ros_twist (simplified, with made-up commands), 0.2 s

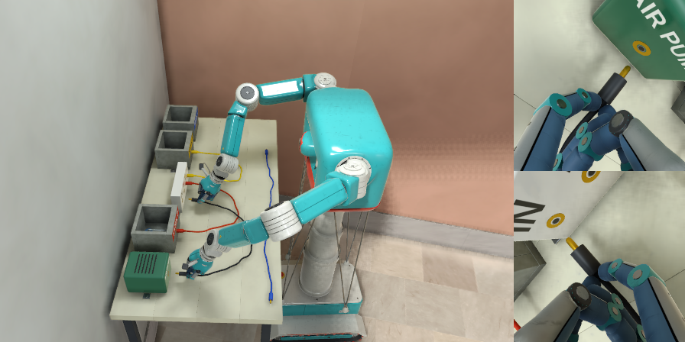R 553 4 51, 53 7 -84, -84 12 -52, 0, tips 0 24 80, 8 0 123, 0 -6 96, -8 0 123. L 576 362 53, 53 -3 -85, 85 -5 53, 0, tips 0 -23 79, 7 0 122, 0 6 96, -8 0 122. Base. Camera 427 1278 1373, -6 -74 -67, -100 5 3

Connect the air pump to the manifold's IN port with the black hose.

right_twist: {linear: {x: 0.007, y: -0.001, z: -0.008}, angular: {x: 0.00, y: 0.00, z: 0.00}}
right_gripper: {position: 0.000}
right_thumb: {thumb_x: 0.000, thumb_y: 0.000, thumb_z: 0.000}
right_index: {index_x: 0.000, index_y: 0.000, index_z: 0.000}
right_middle: {middle_x: 0.000, middle_y: 0.000, middle_z: 0.000}
right_ring: {ring_x: 0.000, ring_y: 0.000, ring_z: 0.000}
left_twist: {linear: {x: 0.010, y: 0.001, z: -0.005}, angular: {x: 0.00, y: 0.00, z: 0.00}}
left_gripper: {position: 0.000}
left_thumb: {thumb_x: 0.000, thumb_y: 0.000, thumb_z: 0.000}
left_index: {index_x: 0.000, index_y: 0.000, index_z: 0.000}
left_middle: {middle_x: 0.000, middle_y: 0.000, middle_z: 0.000}
left_ring: {ring_x: 0.000, ring_y: 0.000, ring_z: 0.000}
cmd_vel: {linear: {x: 0.000, y: 0.000}, angular: {z: 0.00}}
